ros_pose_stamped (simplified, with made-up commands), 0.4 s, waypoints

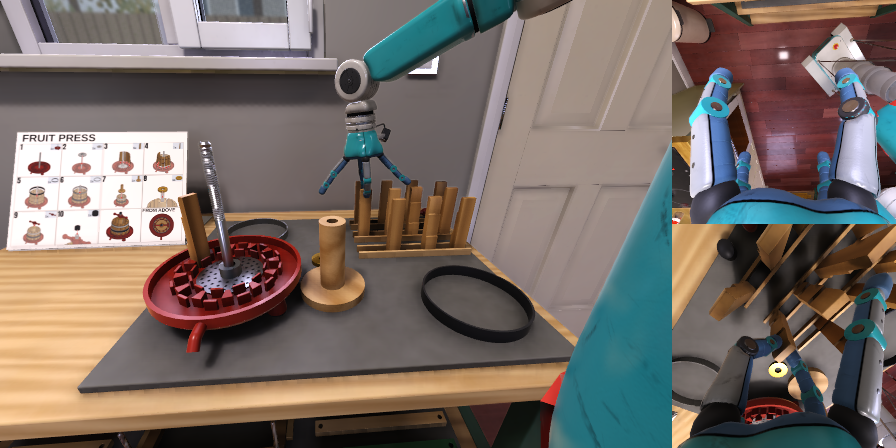R 473 -505 136, -8 -8 -99, -73 69 0, 9, tips 0 -12 124, 93 0 111, 0 10 124, -96 0 109. L 411 289 403, 0 0 -100, 0 -100 0, 126, tips 0 73 123, 73 0 123, 0 -73 123, -73 0 123. Base. Head -46 24. Camera 141 -66 298, 63 -66 -41, -72 -70 0
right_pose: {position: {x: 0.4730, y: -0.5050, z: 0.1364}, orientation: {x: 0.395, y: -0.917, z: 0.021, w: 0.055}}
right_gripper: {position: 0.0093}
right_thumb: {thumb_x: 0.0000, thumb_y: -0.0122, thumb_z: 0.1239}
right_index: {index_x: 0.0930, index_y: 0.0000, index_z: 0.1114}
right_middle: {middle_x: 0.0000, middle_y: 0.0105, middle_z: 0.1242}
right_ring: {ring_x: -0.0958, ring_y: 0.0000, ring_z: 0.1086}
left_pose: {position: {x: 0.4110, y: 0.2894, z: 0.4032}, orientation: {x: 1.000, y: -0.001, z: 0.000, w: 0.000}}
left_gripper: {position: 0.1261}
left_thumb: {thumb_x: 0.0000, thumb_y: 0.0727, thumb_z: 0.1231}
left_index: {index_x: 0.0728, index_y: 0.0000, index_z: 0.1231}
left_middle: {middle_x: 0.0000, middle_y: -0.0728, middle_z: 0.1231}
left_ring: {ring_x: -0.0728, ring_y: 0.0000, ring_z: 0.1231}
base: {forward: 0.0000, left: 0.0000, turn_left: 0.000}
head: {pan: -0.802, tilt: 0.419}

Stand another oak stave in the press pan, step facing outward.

right_pose: {position: {x: 0.4724, y: -0.5053, z: 0.1428}, orientation: {x: 0.395, y: -0.917, z: 0.021, w: 0.055}}
right_gripper: {position: 0.0000}
right_thumb: {thumb_x: 0.0000, thumb_y: 0.0091, thumb_z: 0.1085}
right_index: {index_x: 0.0874, index_y: 0.0000, index_z: 0.1156}
right_middle: {middle_x: 0.0000, middle_y: -0.0192, middle_z: 0.1001}
right_ring: {ring_x: -0.0886, ring_y: 0.0000, ring_z: 0.1145}
left_pose: {position: {x: 0.4112, y: 0.2894, z: 0.4031}, orientation: {x: 1.000, y: -0.001, z: 0.000, w: 0.000}}
base: {forward: -0.0002, left: 0.0000, turn_left: 0.000}
